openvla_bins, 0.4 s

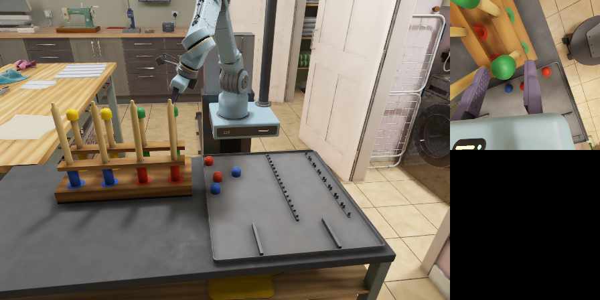R -164 -172 991, -45 75 49, 12 -49 86, 47. Base. Camera 1478, 1 -87 -49

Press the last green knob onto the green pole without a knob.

127 127 138 128 128 128 167 128 128 128
